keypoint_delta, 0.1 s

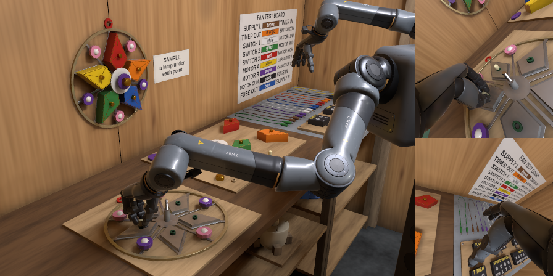R 382 303 1568, 0 100 0, -30 0 95, 96, tips 17 -13 122, 29 106 123, 6 107 125, -18 107 121. L -161 544 843, -8 100 4, 73 9 -68, 4, tips 17 -36 123, 24 -56 125, 6 -57 125, -14 -43 57. Base. Camera 586, 0 36 93, 100 0 0

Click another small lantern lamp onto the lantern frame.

R501500500500500501500500500 L500498500504499497497499503t500501500i500500500m500498500r500500500 B500500500
